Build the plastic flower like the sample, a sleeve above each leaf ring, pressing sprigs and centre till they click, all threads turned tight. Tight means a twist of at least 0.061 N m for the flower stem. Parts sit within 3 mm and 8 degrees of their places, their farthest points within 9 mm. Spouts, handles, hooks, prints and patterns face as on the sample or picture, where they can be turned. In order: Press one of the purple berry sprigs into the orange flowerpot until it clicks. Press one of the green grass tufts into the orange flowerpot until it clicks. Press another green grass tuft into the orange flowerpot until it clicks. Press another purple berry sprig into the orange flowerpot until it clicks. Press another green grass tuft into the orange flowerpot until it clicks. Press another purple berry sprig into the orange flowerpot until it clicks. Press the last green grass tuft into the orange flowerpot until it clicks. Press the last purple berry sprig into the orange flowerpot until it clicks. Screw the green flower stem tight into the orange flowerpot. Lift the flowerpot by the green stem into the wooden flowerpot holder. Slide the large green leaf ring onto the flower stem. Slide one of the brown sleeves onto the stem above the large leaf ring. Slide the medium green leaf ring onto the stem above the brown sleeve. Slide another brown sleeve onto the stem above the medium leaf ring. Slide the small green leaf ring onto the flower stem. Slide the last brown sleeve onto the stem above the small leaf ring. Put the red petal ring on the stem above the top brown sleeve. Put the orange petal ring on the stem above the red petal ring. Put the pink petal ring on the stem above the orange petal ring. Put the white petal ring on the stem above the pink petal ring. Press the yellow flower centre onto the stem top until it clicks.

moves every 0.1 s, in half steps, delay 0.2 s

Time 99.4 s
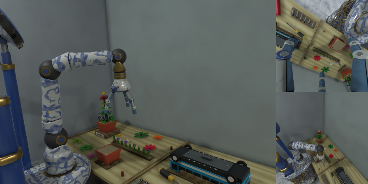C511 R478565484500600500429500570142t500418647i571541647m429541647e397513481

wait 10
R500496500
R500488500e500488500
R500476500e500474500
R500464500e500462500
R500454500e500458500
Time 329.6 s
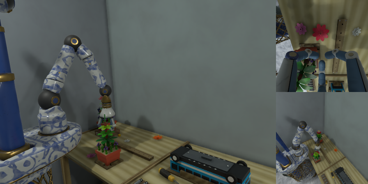C511 R446619545500600499597501525018t500483632i515508633m485508632e413482540

R473588517
R484570511
R491552506
R496532501
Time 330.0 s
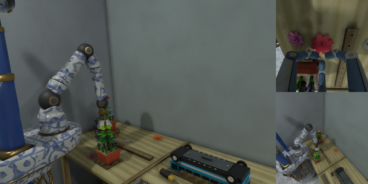C511 R440637549500600499597501526018t500483632i515508633m485508632e428494544

R498516500
hold
hold
R500500500
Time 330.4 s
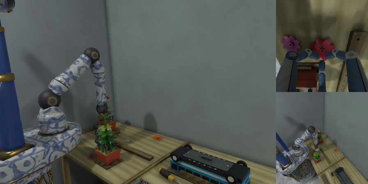C511 R439642549500600500597500526018t500483632i515508633m485508632e433498543

hold
hold
R500502500
R500512500502498500500
R500524500
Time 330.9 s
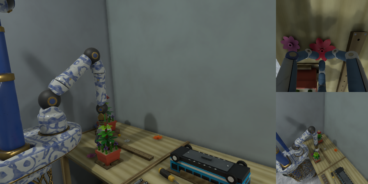C511 R439642549500600500597500526018t500483632i515508633m485508632e434499543

R500534500
R500536500
R500526498
R500514498500500502500t500502500i497499500m502499500
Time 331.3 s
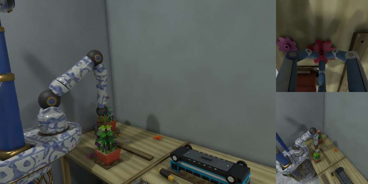C511 R439649549500600500596500527018t500483632i515508633m485508632e440505542

R500506500t500504500i495498500m504498500
R500504500t500504500
Rt500504500i496497500m504498500
Rt500501499i497498498m503499498
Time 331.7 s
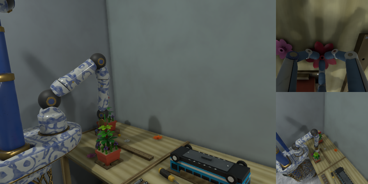C511 R439651549499600501596501527013t500485632i512507633m487507632e442507542

Rt500505496i492495494m508495494
Rt500509493i487493489m512493489
Ri487493489m513492489
R500490500m513493490
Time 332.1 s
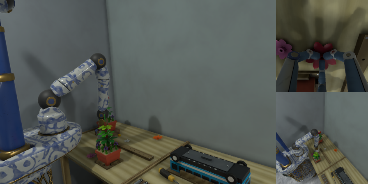C511 R439651549499600501596501527010t500487632i511506632m489507632e442507542

R500476500
R500456500
R500436500
R500420498
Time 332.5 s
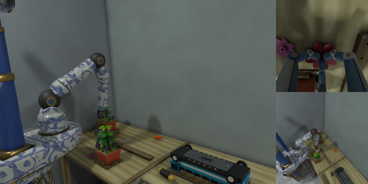C511 R439647549499600501596501527010t500487632i511506632m489507632e438502542

R501408496500502500500
R503400493
R503398493500502500500
R504394491500502500500
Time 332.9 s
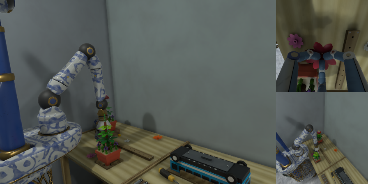C511 R440630548499600501596500526010t500487632i511506632m489507632e420486540

R503396485498504500500
R505396481498506500500
R506396477498506500500
R509400470498506500500
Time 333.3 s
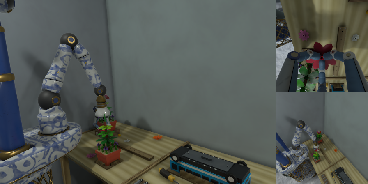C511 R440607545500600501597500524010t500487632i511506632m489507632e399473530

R511404463498508500500
R514410455498510500500
R518416444498512502500
R520430433498516502500
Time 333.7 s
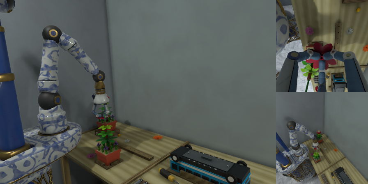C511 R442586539500600502598500519010t500487632i511506632m489507632e389468507

R522448425498518500500
R520470425498518500500i487493490m512492490
R520492433498516500500
R515508452496512499500
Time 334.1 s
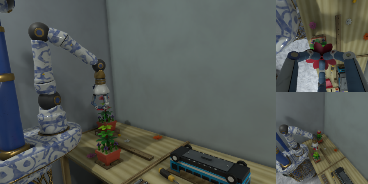C511 R446573524499600502600501508010t500487632i511506632m489507632e383468492

R509514470
R503512485498502500500
R503508495
R502504502
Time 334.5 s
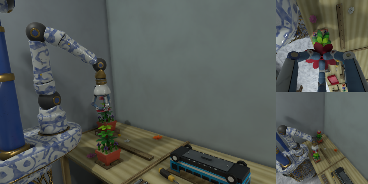C511 R449575515499600501600501501010t500487632i510506632m489506632e384468493

hold
hold
hold
R502500500
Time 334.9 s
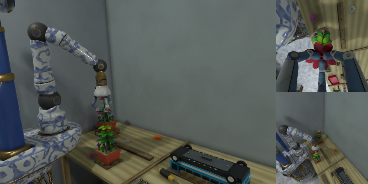C511 R449575515499600501600501501010t500487632i510506632m489506632e384468494

hold
hold
hold
R500508500498504500500
R500516502496506501500
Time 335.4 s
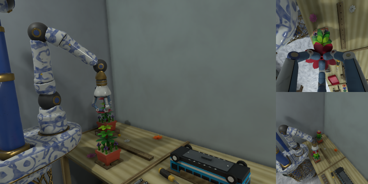C511 R449576515499600501600501501010t500487632i510506632m489506632e385468495

R500516502
R500512502
R500510500
R502508500
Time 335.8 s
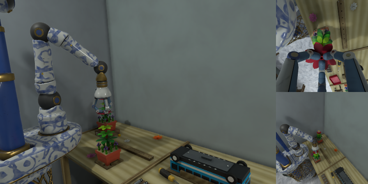C511 R449578515499600499600501498010t500487632i510506632m489506632e387468498

R502504500
hold
hold
R500510500
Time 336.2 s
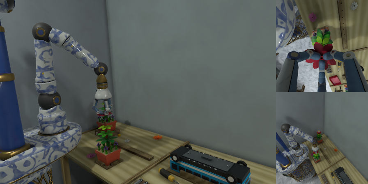C511 R449580515499600499600501498010t500487632i510506632m489506632e387468500

R500520500
R500528500
R500532500t500507496i490495493m509493493
R500530500t500502499i497498498m503498498
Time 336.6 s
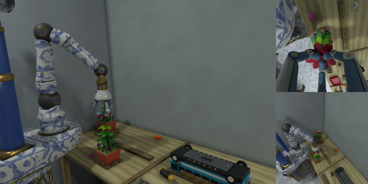C511 R449583515499600499600501498010t500487632i510506632m489506632e389468504

R500526500500500498500t500499500i501500500m500501500
R500518500t500498500i501501500m499501500
R500510500t500498500i502501500m498501500
Rt500498500i502501500m498501500
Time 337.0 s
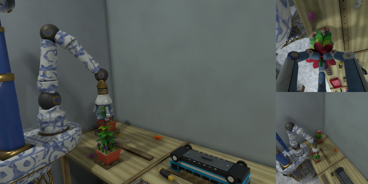C511 R449589515499600499600501498012t500486632i511506632m488507632e393469510

Rt500498500m498501500
Ri503502500
R500500500t500499500
Ri501501500
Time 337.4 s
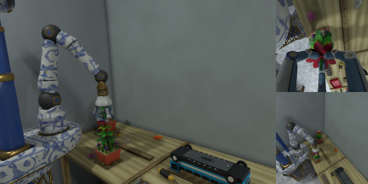C511 R449590515499600499600501498017t500483632i513508632m486508632e393469511

R500492500
R498482500
R498466502
R500454502
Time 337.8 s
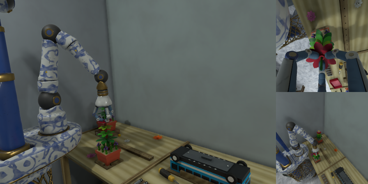C511 R449589515499600499600501498019t500483632i515509632m485508632e392468508

R505452505
R510458510500498500500
R525480524500494500500
R542504537500492500500
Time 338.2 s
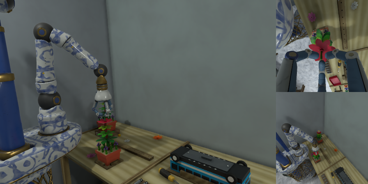C511 R450579516500600499600500498019t500483632i515509632m485508632e387468499

R556524550500488498500
R564536557501486496500e553522620
R568542558503486495500
R571548562503486495500
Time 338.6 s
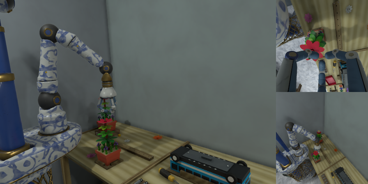C511 R459581525500600499600500505019t500483632i515509632m485508632e396470519

R571552562501486496500
R571552562501486494500
R569552562503486493500
R568552560503486495500
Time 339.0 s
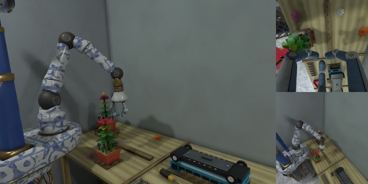C511 R473591538502600499599498516019t500483632i515509632m485508632e410480537

R569554562503486495500
R569556562503486495500
R568556560503486495500
R568556558503486493500
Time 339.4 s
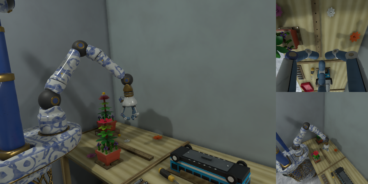C511 R488603552504600501597496525019t500483632i515509632m485508632e423492547

R568558560503486493500
R566558561503486495500e548576528
R568560560503486495500
R566560559503486493500
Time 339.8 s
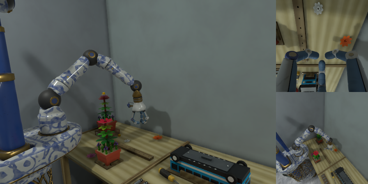C511 R502615565507600502593493535019t500483632i515509632m485508632e434508553

R563560555503486493500
R564562557503488495500
R561562552503490495500
R551558545503490495500
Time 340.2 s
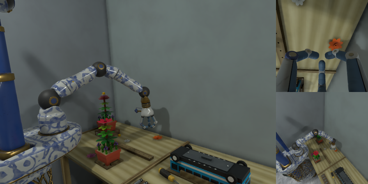C511 R515628577509600504589491544019t500483632i515509632m485508632e444528556

R537548532501492496500
R522538518
R512524508502498498500
R505512503
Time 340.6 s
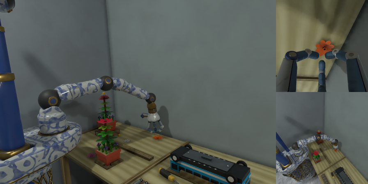C511 R524639585510599505586489550019t500483632i515509632m485508632e449546554

R502504502
hold
hold
hold
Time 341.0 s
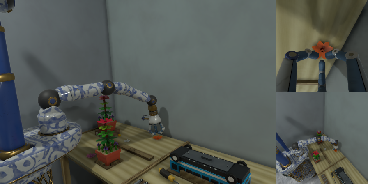C511 R525642586510599505586488550019t500483632i515509632m485508632e450549553

hold
R502512500502500500500
R504526499502500502500
R504534501
R504534501
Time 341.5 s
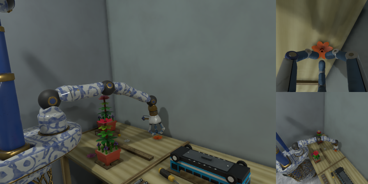C511 R526644586510599506586488550019t500483632i515509632m485508632e451551552

R502524502
R502514500t500502500i498499500m502499500
R502506500t500505500i496498500m504498500
R500504500
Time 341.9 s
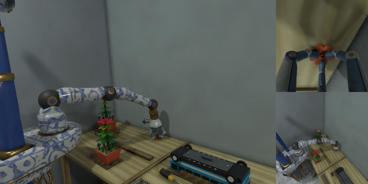C511 R526650587510599506586489550018t500483632i515509632m485508632e452558551

Rt500504500i496497500m504498500
Rt500499501i500499500m500499500
Rt500502499i496497497m504497497
hold
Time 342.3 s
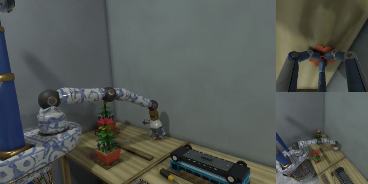C511 R526650587510599507586488550011t500487632i512507633m489507633e452558550

R500500500t500503498i495497497m505498497
R500490500
R498478498
R492456491
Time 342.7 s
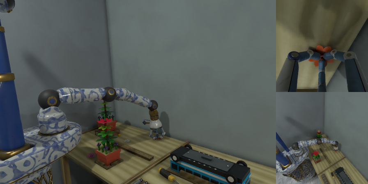C511 R526650587510599507586488550010t500487632i511507632m489506632e452558551

R483436485
R471420475498498500500
R459414465e464380515
R451416454498496502500e460384505
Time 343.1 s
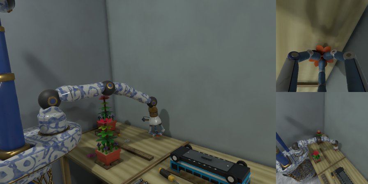C511 R524640584510599507586488550010t500487632i511507632m489506632e449539554

R444418450499496504500
R441422446497494505500
R439424444
R436428443497496505500
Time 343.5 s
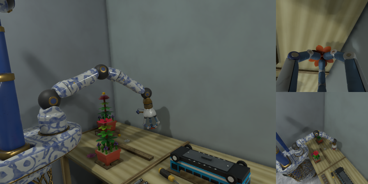C511 R513623575509599507584489553010t500487632i511507632m489506632e440515553

R436430439497494505500
R436434439497494505500
R434436439495494505500
R431438438495494505500
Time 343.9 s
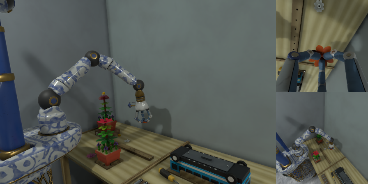C511 R500608563507600506582490556010t500487632i511507632m489506632e429496546

R433440437497494505500
R431442436497494505500
R431442436497494505500
R431444436497494505500
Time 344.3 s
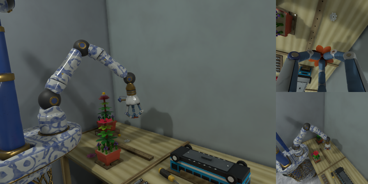C511 R484593548505600504579493561010t500487632i511507632m489506632e416482536

R429446434497492505500
R429450434497492505500
R428452432495494505500
R430456432495494505500
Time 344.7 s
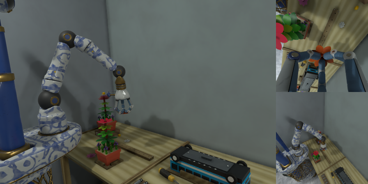C511 R468582534503600504576495565010t500487632i511507632m489506632e402472521

R431460434497494505500
R438470440497494505500
R448482451497496505500
R465496468
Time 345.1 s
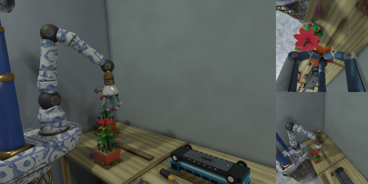C511 R455575521501600502573497568010t500487632i511507632m489506632e387468502

R482508481
R494510491498498502500
R499506496
R500502500498500500500
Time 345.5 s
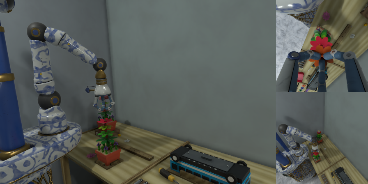C511 R449575515500600501572499569010t500487632i511507632m489506632e383468497

hold
R500500500
hold
R502500498
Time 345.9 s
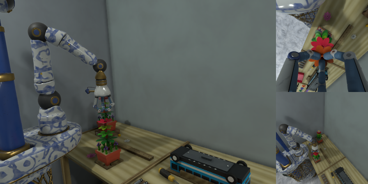C511 R449575515499600500572500570010t500487632i511507632m489506632e384468497

hold
hold
hold
R498508500507496495500
R498514500513494492500
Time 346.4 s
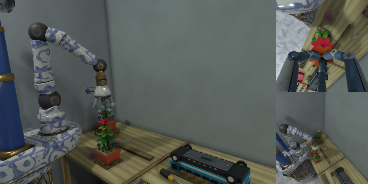C511 R449575515499600500572500570010t500487632i511507632m489506632e384468497

R500514498509496492500
R500512500
R500510502
R500508500
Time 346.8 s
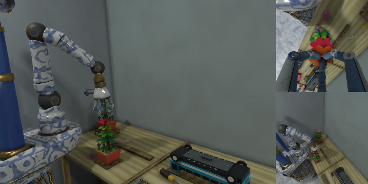C511 R449578515504600506570493571010t500487632i511507632m489506632e383468496

R500506498
R500502500
hold
hold
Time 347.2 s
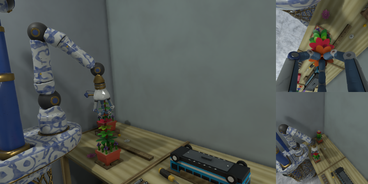C511 R449579515504600506570493571010t500487632i511507632m489506632e383468496

R500510500
R500522500
R500528500
R500528500t500502499m503498499
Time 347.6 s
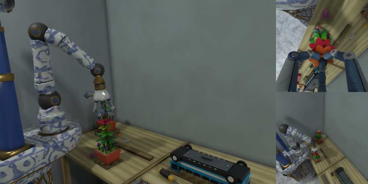C511 R449582515504600506570493572010t500487632i511507632m489506632e385468498

R500522500t500501499i499499499m501499499
R500514500t500499500i501500500m499500500
R500506500t500498500i501501500m499501500
Rt500498500i502501500m498501500
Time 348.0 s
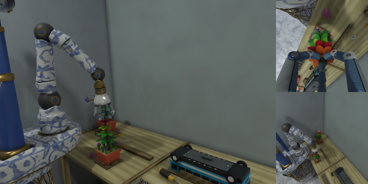C511 R449587515504600506570493571011t500487632i512507633m489506632e388468503

Rt500497500i502501500m498502500
R500500500i503502500m497502500
Rt500498500
hold
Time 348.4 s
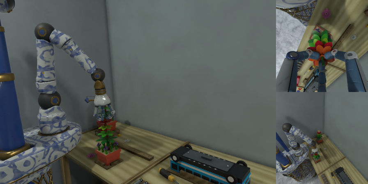C511 R449587515504600506570493572016t500483632i514508633m486508632e389468503

R500496500m499501500
R500486500
R500474500t500499501
R500462502
